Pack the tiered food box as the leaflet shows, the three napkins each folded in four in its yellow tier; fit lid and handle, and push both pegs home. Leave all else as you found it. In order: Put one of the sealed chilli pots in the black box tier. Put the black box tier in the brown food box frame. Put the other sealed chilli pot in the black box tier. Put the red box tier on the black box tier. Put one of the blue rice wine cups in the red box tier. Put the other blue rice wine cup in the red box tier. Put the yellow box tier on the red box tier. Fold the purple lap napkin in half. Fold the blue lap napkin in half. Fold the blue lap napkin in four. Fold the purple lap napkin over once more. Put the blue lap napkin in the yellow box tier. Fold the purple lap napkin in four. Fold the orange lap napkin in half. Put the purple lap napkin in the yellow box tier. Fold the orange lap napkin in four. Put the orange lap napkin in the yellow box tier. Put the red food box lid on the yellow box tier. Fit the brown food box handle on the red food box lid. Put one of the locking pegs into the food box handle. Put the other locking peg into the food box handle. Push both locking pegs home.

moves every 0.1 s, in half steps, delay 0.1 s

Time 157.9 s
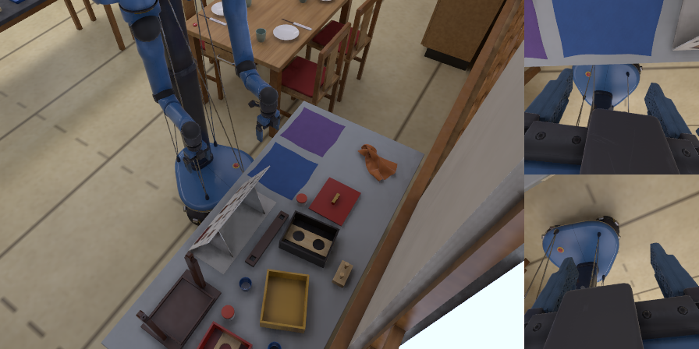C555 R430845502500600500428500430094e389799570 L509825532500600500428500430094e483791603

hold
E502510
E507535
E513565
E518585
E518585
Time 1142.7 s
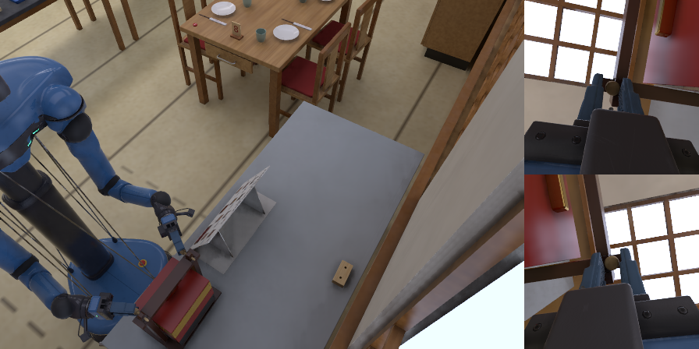C555 R402807330600500495500400500023e282833376 L432807379545500411500600500023e339833468

R499498506
hold
L500500500
R500500500500500500477 L500500500500500500477
hold
hold
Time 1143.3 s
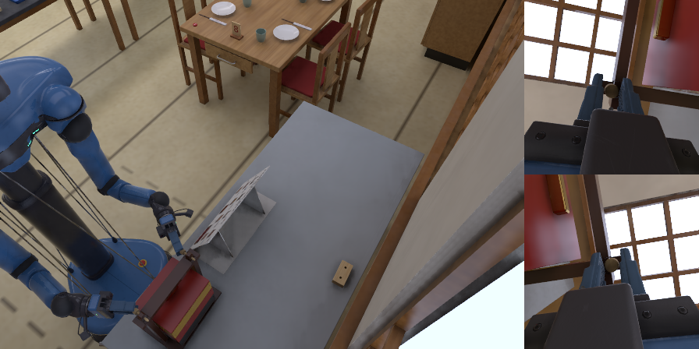C555 R402807331600500495500400500023e281833377 L431807379545500411500600500023e339833468

hold
hold
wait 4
L502500499
hold
L502500499
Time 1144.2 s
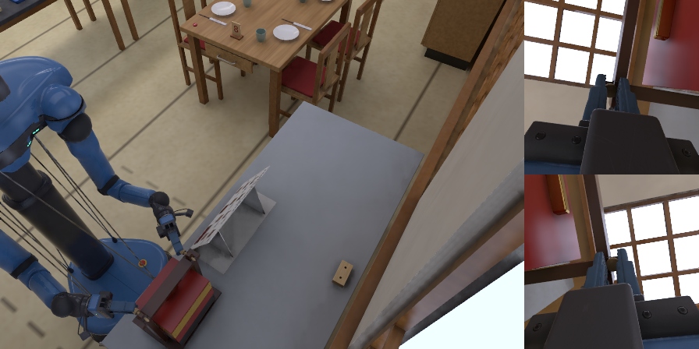C555 R402807331600500495500400500016e281833377 L431807378545500411500600500016e339833468

L502500499
L502500499
L502500499
L503500498
hold
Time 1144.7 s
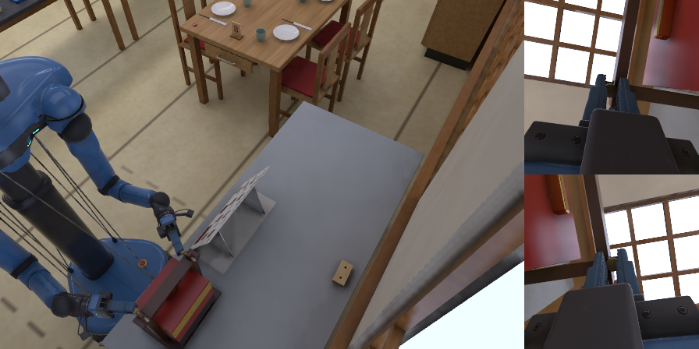C555 R402807331600500495500400500016e281833377 L432807378545500411500600500016e339833468

hold
L503500498
L505500497
hold
L505500497
L505500497
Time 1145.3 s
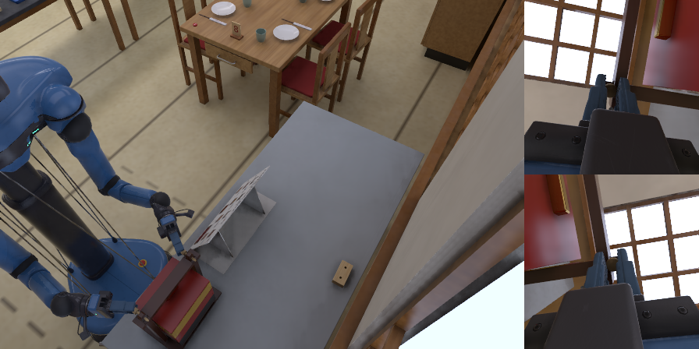C555 R401807331600500495500400500016e281833377 L432807378545500411500600500016e340833467

hold
L505500497
L506500494
hold
hold
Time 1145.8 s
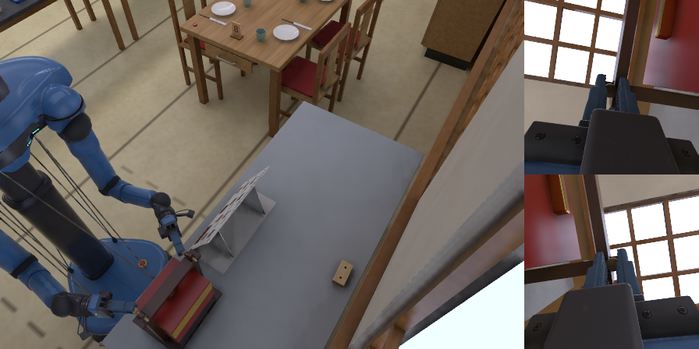C555 R402807331600500495500400500016e281833377 L433807378545500411500600500016e340833467

hold
hold
hold
hold
L502500499
hold
hold
hold
L502500499500500500516
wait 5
